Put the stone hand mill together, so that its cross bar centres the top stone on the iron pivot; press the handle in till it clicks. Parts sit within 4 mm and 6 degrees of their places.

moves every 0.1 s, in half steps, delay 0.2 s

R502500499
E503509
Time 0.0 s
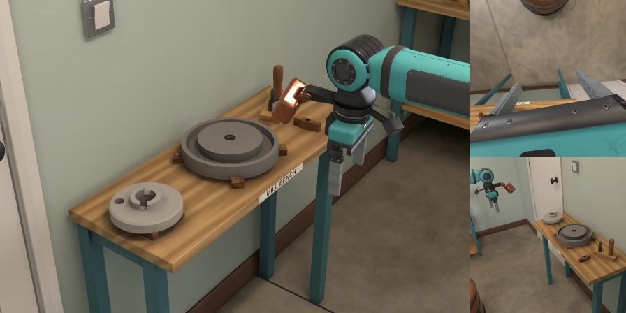C532 R554691525500600500451500413110

E511532
E522564
E533598
E542624
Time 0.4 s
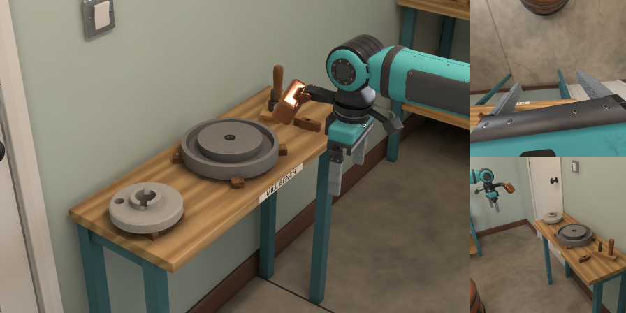C532 R554691525500600500451500413110

E547638
E547638
E543625
E534599
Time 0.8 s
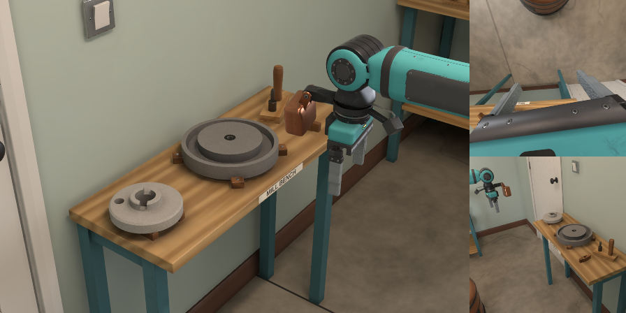C532 R554691525500600500451500413110

E522563
hold
hold
hold
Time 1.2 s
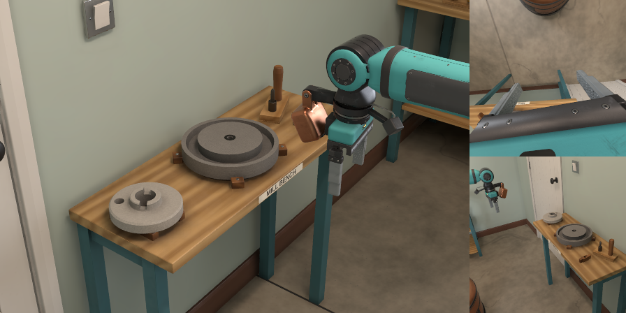C532 R554691525500600500451500413110

hold
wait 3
B503498500
B508493500
B515487500
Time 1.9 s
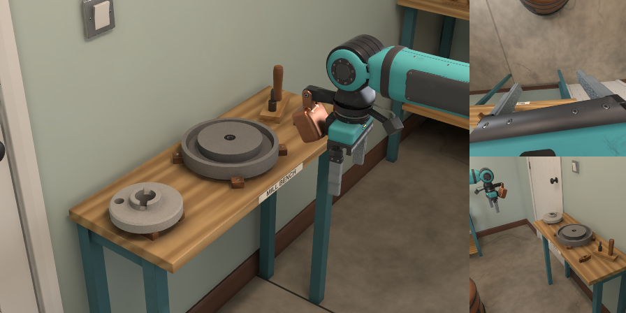C532 R554691525500600500451500413110

B522480500
B528475500
B534470500
B539466500
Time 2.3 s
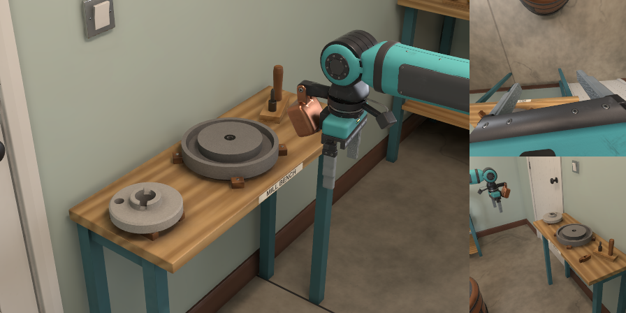C532 R552691532500600500451500413110

B544462500
B547459499
B550456499
B552454500
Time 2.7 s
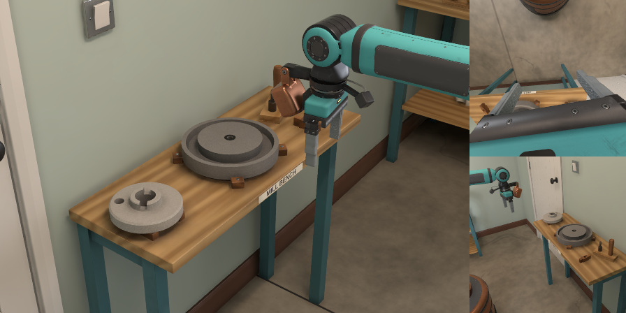C532 R545691553500600500451500413110

B553453500
B553453500
B553454500
B551456500
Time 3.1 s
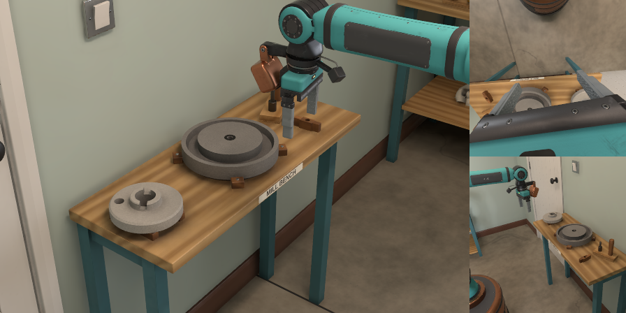C532 R535691580500600500451500413110

B548458499
B545461499
B541464500
B536468500
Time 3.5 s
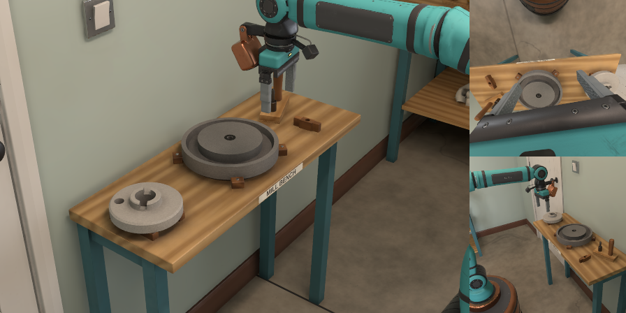C532 R525691608500600500451500413110

B530473500
B524479500
B517485500
B510491500
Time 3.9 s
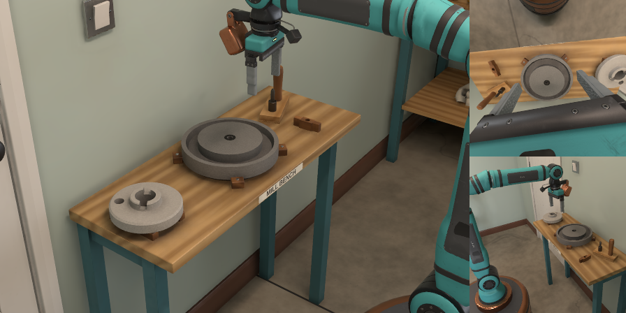C532 R518691628500600500451500413110

hold
hold
R502498499500498500460
R504506516500492500460
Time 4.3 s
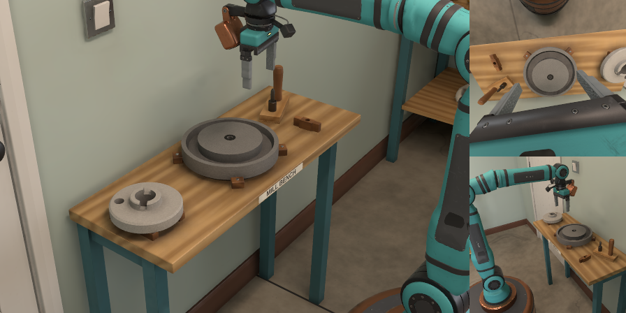C532 R516691634500600500451500413110

R507516533500482500460
R511526558500470500460
R515534573500462500473
R517538587500456500500
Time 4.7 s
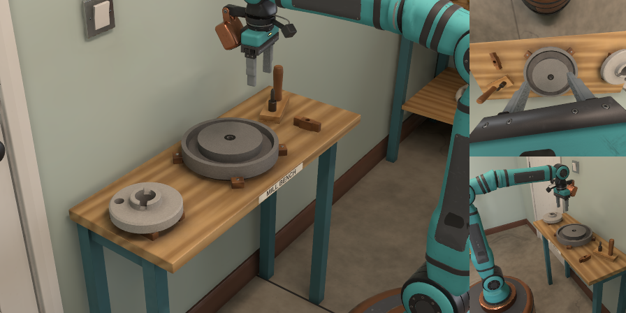C532 R517693637500600500457500410057

R518542592500454500500
R520542592502454499500
R520542594502454500500
R519542592502454500500
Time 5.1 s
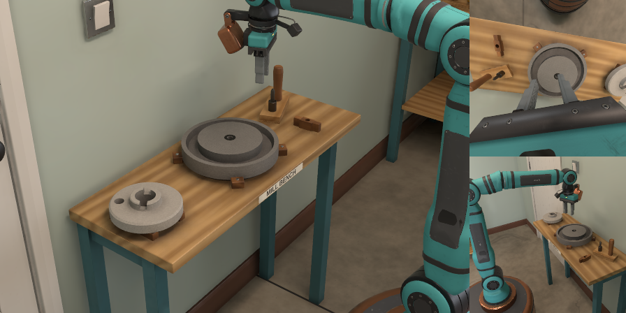C532 R519699649500600499477499403040

R519542593500454500500
R519542593500454500500
R519542593500454500500
R519544592502454500500
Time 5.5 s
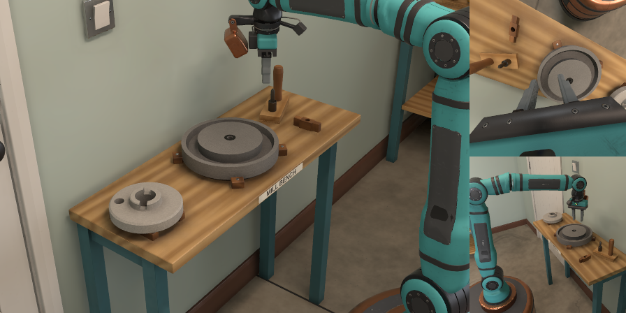C532 R522706665500600500504500400040

R519544592502454500500
R519544591502454500500
R518544589500454500500
R518546586500454500500
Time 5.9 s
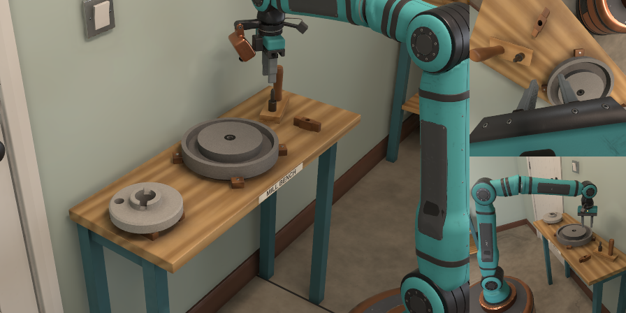C532 R525714681500600500530500405040

R516546580502456501500
R512544561502462501500
R507538540503470499500
R505524521501482498500
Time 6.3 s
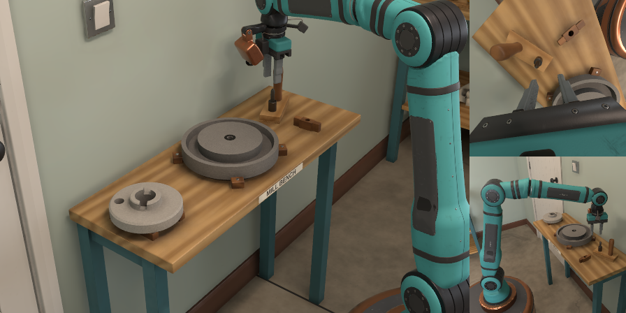C532 R528722696500600499554500416040

hold
hold
hold
hold
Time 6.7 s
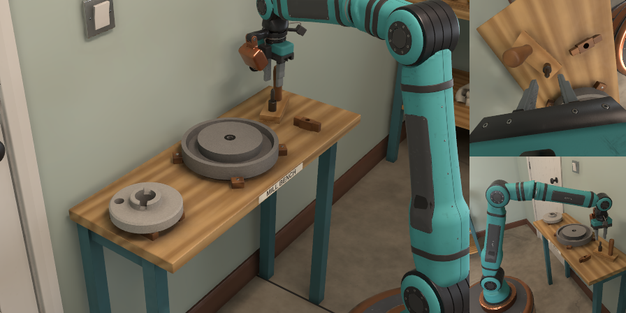C532 R529727701500600500565500424040

hold
hold
R501494496
hold
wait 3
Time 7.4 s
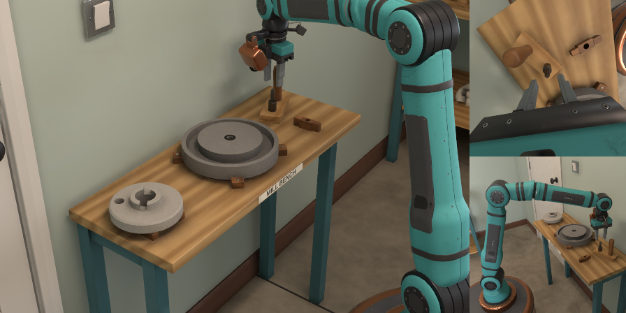C532 R529727701500600500565500424040

R500514500
R500532500
R498550499
R500556497
R500550497
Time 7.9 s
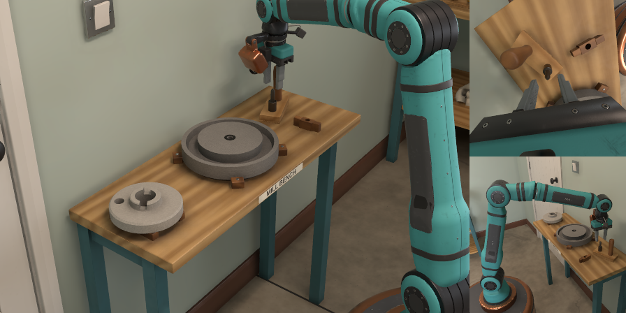C532 R529730702500600500565500424040

R501540498
R501522498
hold
hold
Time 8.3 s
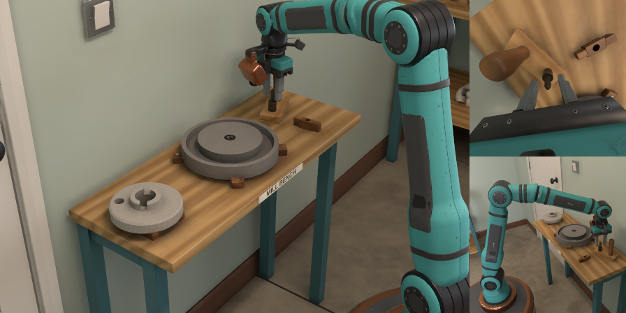C532 R528739702500600500565500424040

R500498497
R500498497500500500460
hold
hold
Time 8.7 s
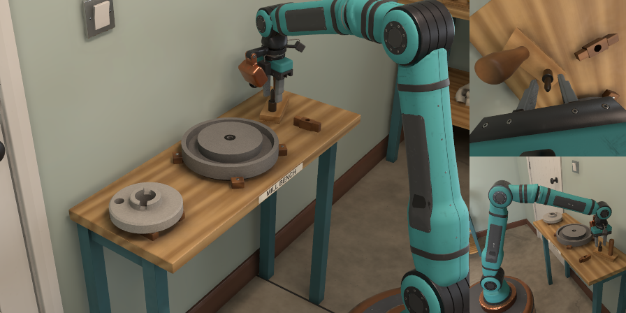C532 R528739702500600500565500424037

hold
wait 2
R501482498
R500466497
R500444494502498501500
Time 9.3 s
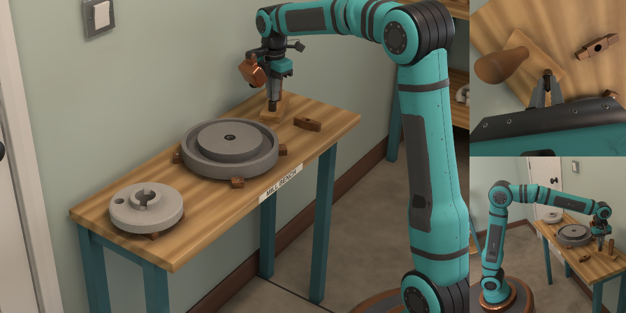C532 R528740701500600500565500424011

R496432486502496501500
R483428464500494500500
R467432437500492500500
R453446414500492500500
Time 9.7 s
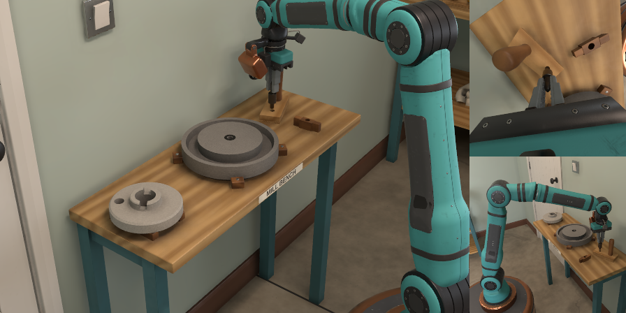C532 R528731701500600500566500425011

R445458397500492500500
R442472389500492500500
R440480386500492500500
R439484385500492500500
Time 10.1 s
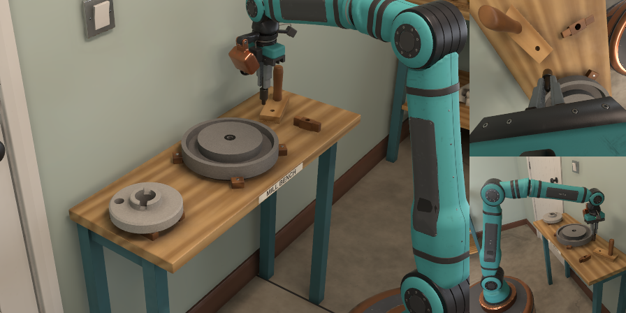C532 R520723687500600500569500428011

R440484384500490500500
R440486385499490501500
R440486386499490501500
R444492393499492501500
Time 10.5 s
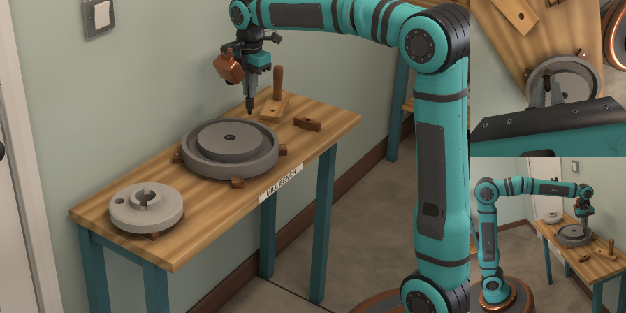C532 R510721668501600501573500431011

R450498403500492500500
R461506425500494500500
R473512447500494500500
R487510472
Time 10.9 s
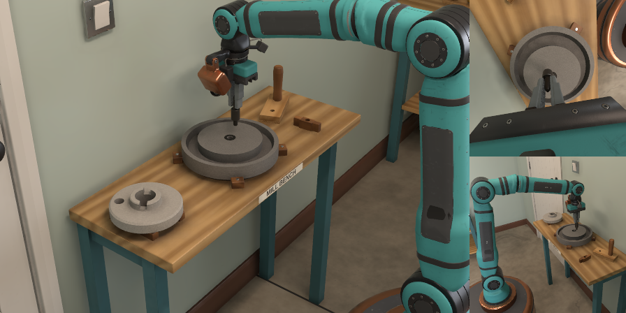C532 R501720651501600501576500435011

R494506487
hold
hold
hold
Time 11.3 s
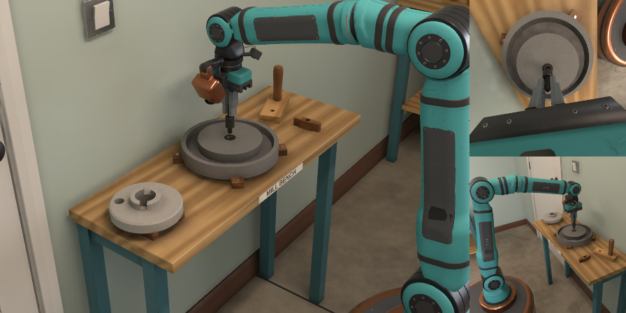C532 R498722646501600501577500437011

hold
hold
hold
R503496500
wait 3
R502506499
R502516499
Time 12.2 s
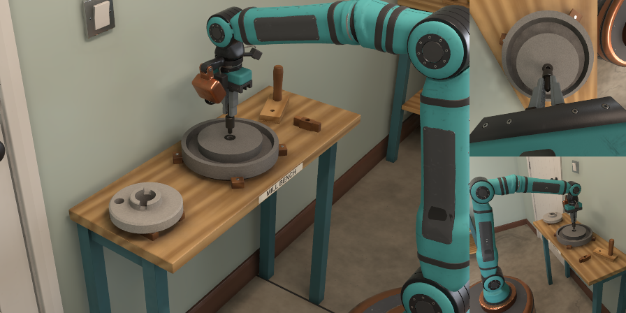C532 R498722646501600501577500437011

R502524499
R502524499
R502522499
R502520499
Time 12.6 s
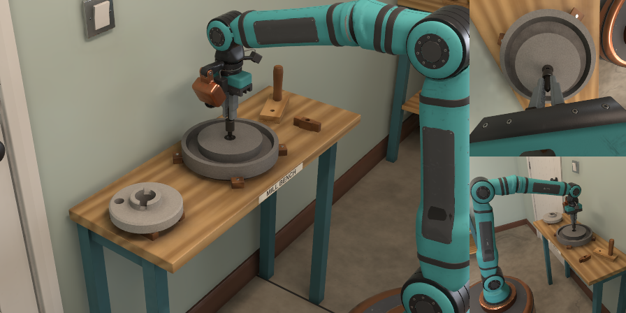C532 R498725646501600501577500437011

R502520499
R502518499
R502512499
hold
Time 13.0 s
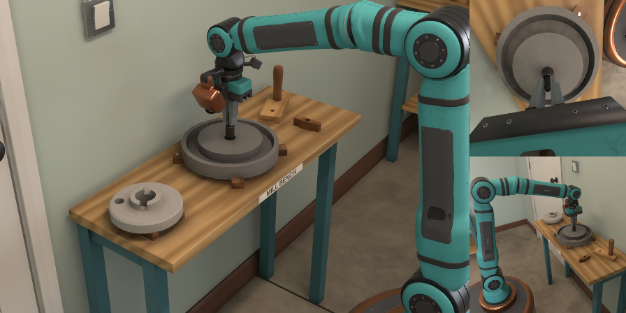C532 R498729646501600501577500437011

hold
R502500499499500498516
hold
hold
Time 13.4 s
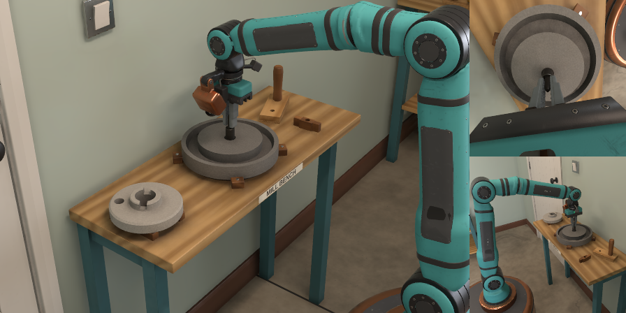C532 R498730646501600501577500437012

hold
R500494497
R500478497
R500458497
R495442488
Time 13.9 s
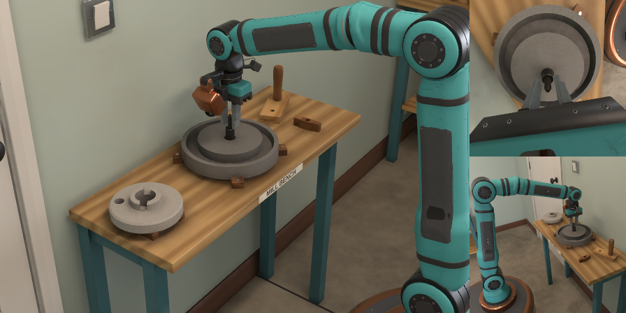C532 R498731646501600500577499437027

R485438476501498502500
R467454450501496502500
R448474424500494500500
R434494402500494500500
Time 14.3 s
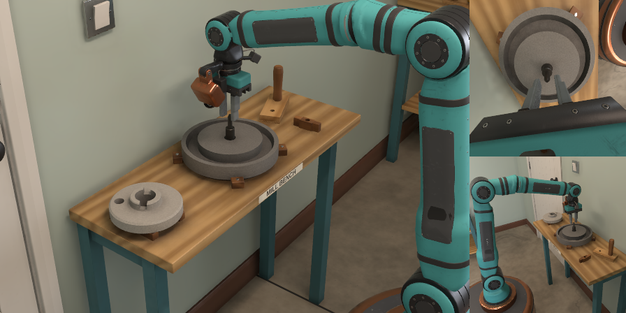C532 R497723645501600500577499437027

R426506390498492501540
R424514386498492501540
R423516385498492501540
R423518386498494501540
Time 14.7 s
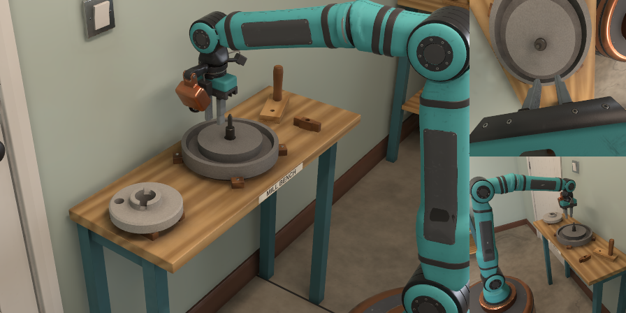C532 R487721631501600501580500440031

R421518384498494501534
R421518385500494503500
R421518384500492503500
R422520386498492501500
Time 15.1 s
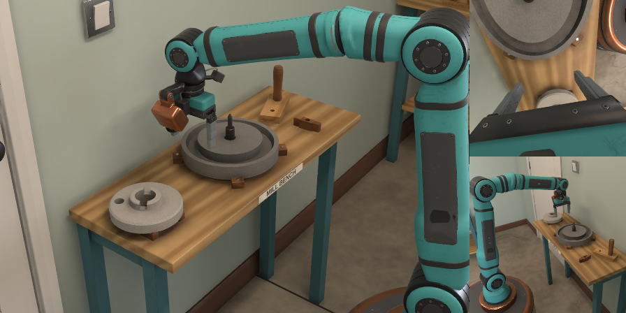C532 R474724612501600500582499443103

R424520387498492501500
R427524392498494501500
R433526403498494501500
R448528424498494501500
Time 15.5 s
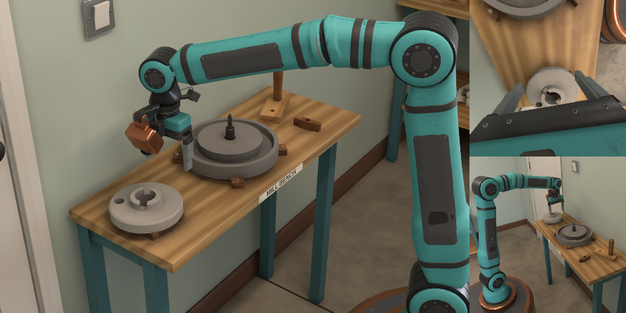C532 R461727593501600500584500446103

R466530448
R484520473
hold
hold
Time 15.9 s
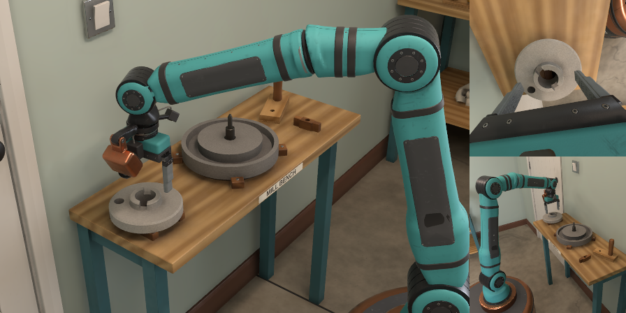C532 R451732580501600500586500449103

hold
hold
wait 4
R501518502
R502536503
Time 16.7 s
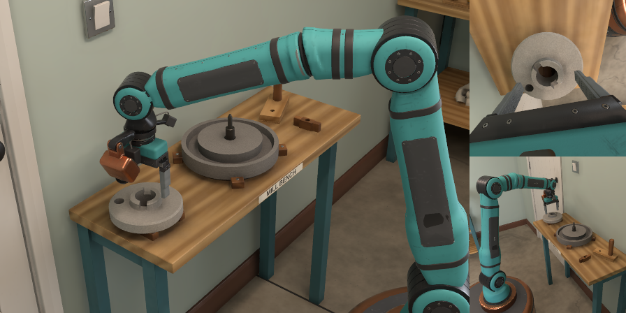C532 R450734578500600500586500449103

R501548502
R503542501
R503526501
hold
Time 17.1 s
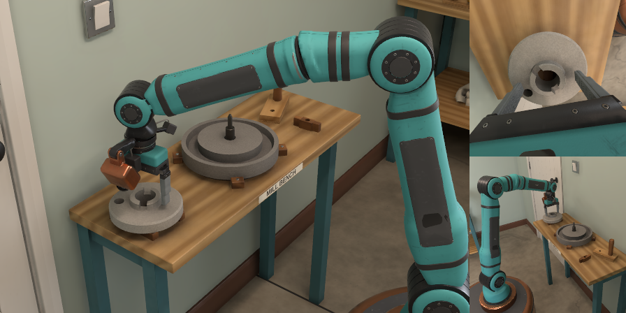C532 R450740578500600500586499449103

hold
hold
R503496501501500502460
R503496501500500500460
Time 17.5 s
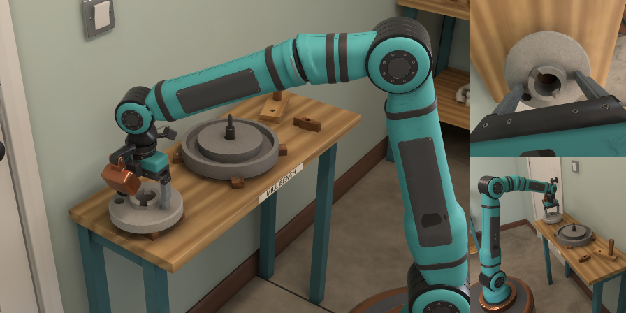C532 R450742578500600500586500449103

R502496499500500500460
R500498500500500500460
R500498500500500500490
R500498500500500500490
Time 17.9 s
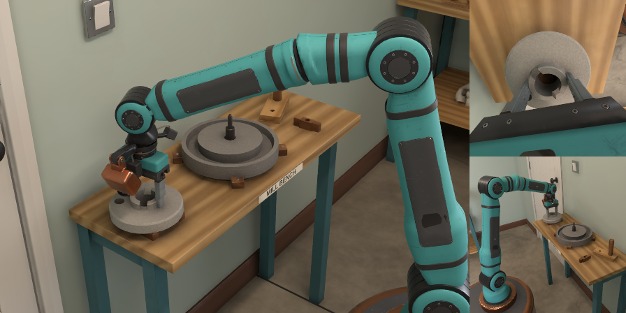C532 R450742578500600500586500449070

R500498500500500500490
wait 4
R503486501
R504474502500500500500
R511456510500504500500
R520436526500510500500
R539424549501516502500
R552414574501520502500
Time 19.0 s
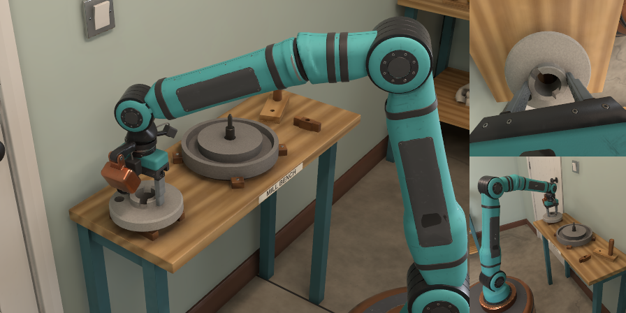C532 R451740579501600500586499448070

R566418591500522500500
R572422601500524500500
R576430606500524500500
R576434608501524502500
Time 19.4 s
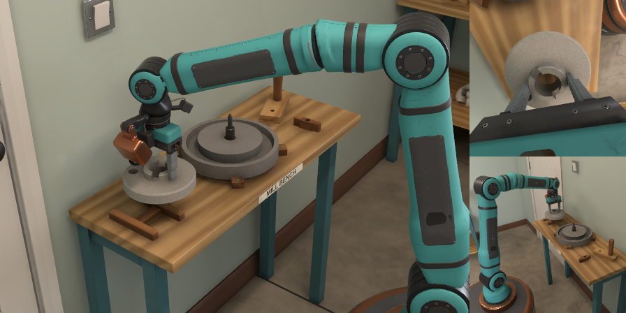C532 R459728591501600500579500439070

R578434609501524502500
R579434609501524501500
R580434609500524500500
R578434610500524500500
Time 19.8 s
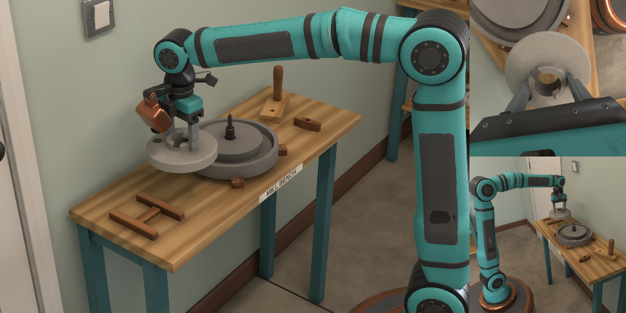C532 R472719609500600500570500429070

R579436610500524500500
R578440610502524501500
R577450610502524501500
R575468605502524501500
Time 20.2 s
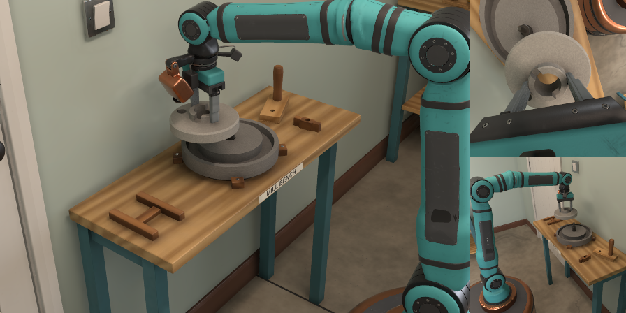C532 R485710627500600500559500420070

R563500587500524500500
R548532564500522500500
R528554536500516500500
R514564516500510500500
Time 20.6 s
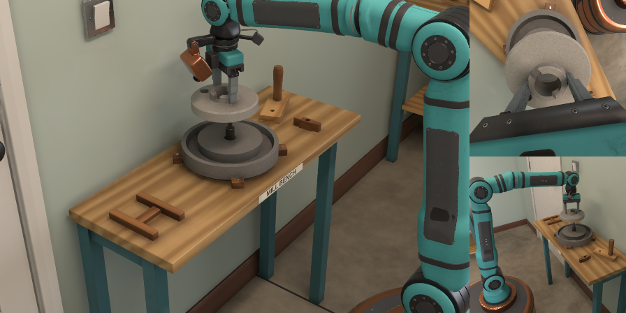C532 R496708643500600500548500412070

R505564503
R501564498
R501556498
R501542498
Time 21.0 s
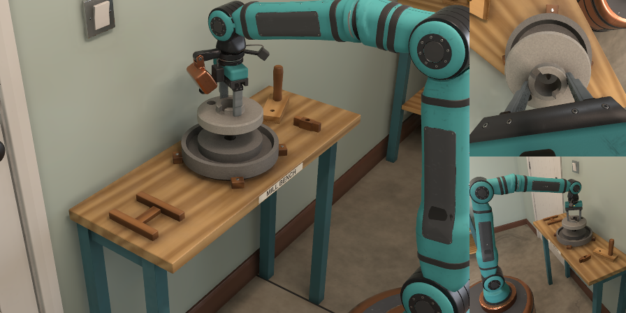C532 R499720647500600500542500409070

R503520497
R502502496
hold
hold
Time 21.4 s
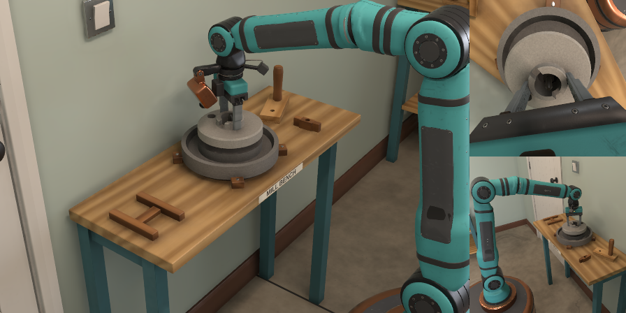C532 R499729647500600500542500409070

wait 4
R500488496
hold
hold
hold
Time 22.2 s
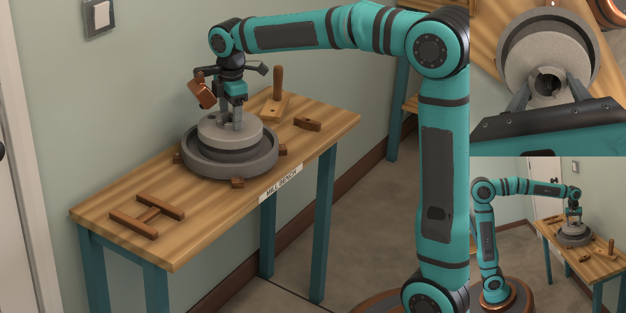C532 R498729646500600500542500409070

hold
R501496498
R501504498
R501506498
R500504500
hold
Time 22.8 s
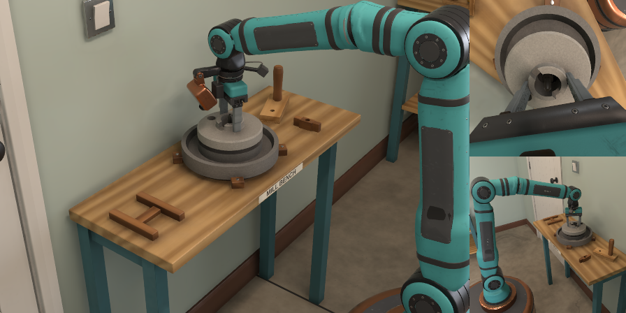C532 R498731646500600500542500409070

hold
hold
R503498499500500500522
hold
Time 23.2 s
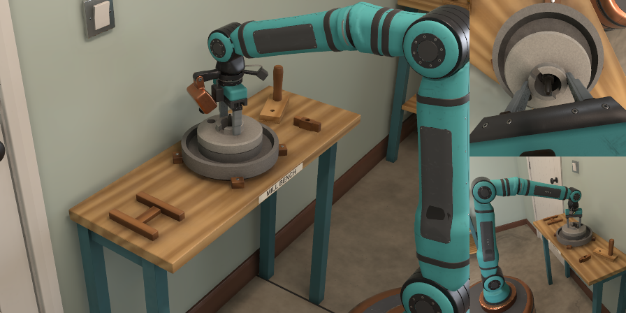C532 R498732647500600500542500409070

hold
hold
R501498498
R501480498
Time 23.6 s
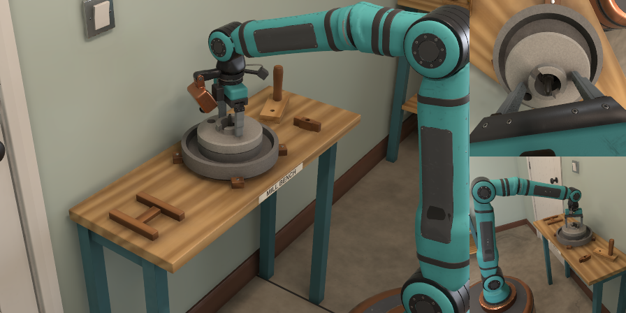C532 R498732647500600500542500409092

R503460499500504500500
R516446508500516500500
R535442520500530500500
R561458541500540500500
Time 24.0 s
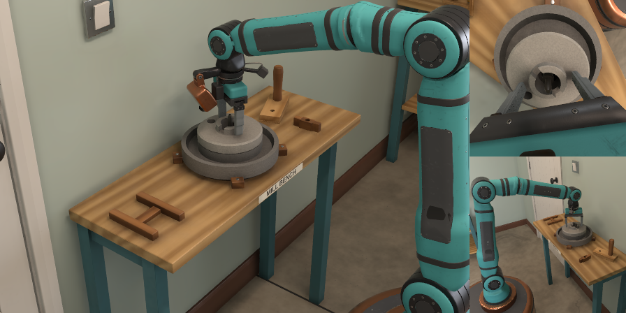C532 R498729647500600500541500409092

R582478559500544500460
R598502570500546500460
R606516573500546500473
R607524573502546498500
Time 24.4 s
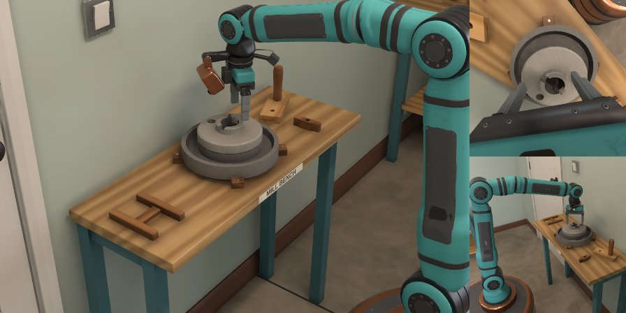C532 R506722652500600500523500403078

R607526573502546498500
R606528574502546498500
R606528575502546500500
R606532574500546500500
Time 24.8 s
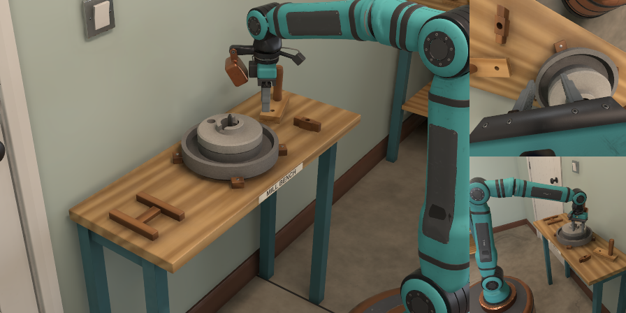C532 R524726665500600500497500400051

R605536572500546500500
R594542566501546498500
R582548556501544497500
R557550538501538497500
